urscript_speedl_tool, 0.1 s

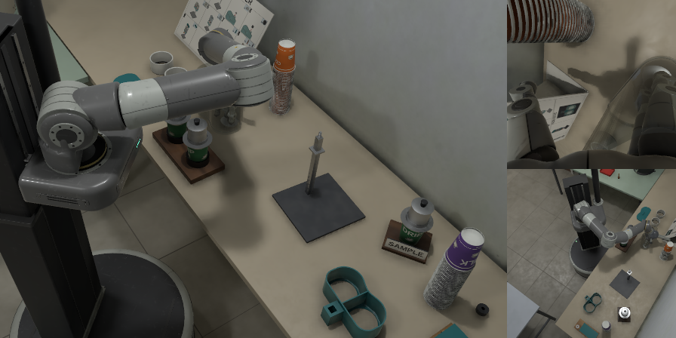R 26 1136 1433, 28 87 42, -48 50 -72, 152, tips 0 -108 167, 30 110 169, 0 95 177, -30 108 169. Base. Camera 1217, 4 73 69, 100 -6 0

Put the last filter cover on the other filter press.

speedl(in_tool([0.000, 0.000, 0.000, 0.00, 0.00, 0.00]), a=5)
rq_move(0)
set_thumb([0.000, 0.000, 0.000])
set_index([0.000, 0.000, 0.000])
set_middle([0.000, -0.078, 0.036])
set_ring([0.000, 0.000, 0.000])
set_base([0.000, 0.000, 0.00])
